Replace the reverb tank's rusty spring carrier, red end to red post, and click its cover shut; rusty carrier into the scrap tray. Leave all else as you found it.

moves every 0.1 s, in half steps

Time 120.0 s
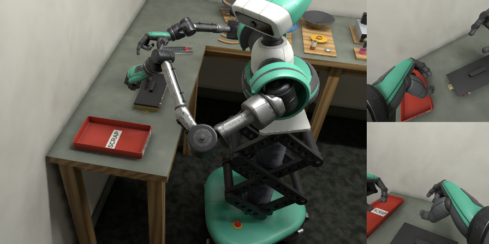C542 R470713592455572447411457517029t515516624i515578625m507543574r490540566l478539560e575719664 L468723548505597523598499482028t515475624i524432626m506431625r490460566l479461560e524710459

R503534604532508498500e560416545 L521528599502500501500t500496499i499503499m500504499r500500499
R508534602527506499500t500498500e561424533 L519528598t500499500i500500499m500501500r500499500
R511534598525506499500e560462516 L521528599
R512534601527506499500 L521528599i500499500
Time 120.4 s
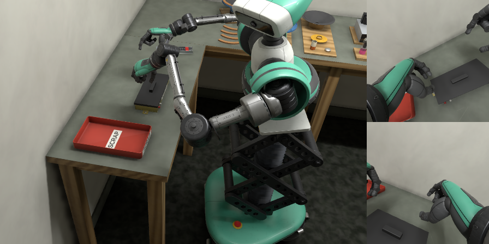C542 R471720610454580462412455513033t515514624i515580625m507543574r490540566l478539560e587706670 L472728566505597524598500481025t515474624i524433625m506433625r490459566l479461560e520712474

R513536605527506499500 L521530599
R512536607527506499500 L517532596e492502575
R510536606525506499500 L514538578r500501500
R511536605525506499500 L510544555
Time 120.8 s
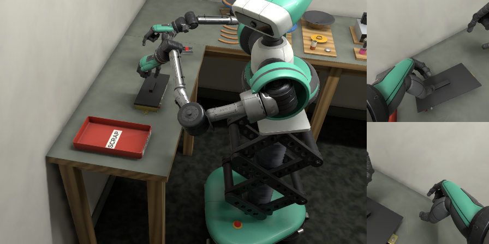C542 R473728635453586481412453507033t515513624i515580625m507543574r490540566l478539560e597710668 L476736586505597524598500481026t515474624i523433625m506433625r490460566l479461560e518713489

R511534598525506499500 L507548529
R510532592525506499500e524498496 L505548512
R508526577521506498500 L501536502
R506522562517504498500 L500524500
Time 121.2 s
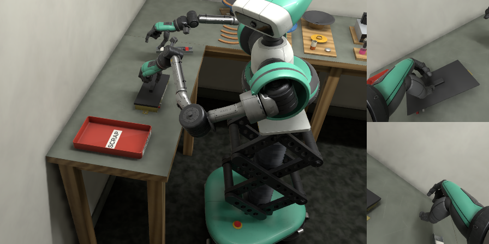C542 R475735654453588497412453503033t515513624i515580625m507543574r490540566l478539560e602711667 L476744589505597524598500481026t515474624i523433625m506433625r490460566l479461560e520717491

R505514543511502499500
R503508526506502500500
hold
hold
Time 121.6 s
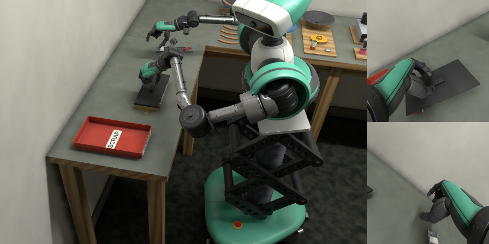C542 R475736659453588501412453502033t515513624i515580625m507543574r490540566l478539560e603711667 L476745589505597524598500481026t515474624i523433625m506433625r490460566l479461560e520718491

hold
hold
L501506502
L501512504
L503518505500502500500
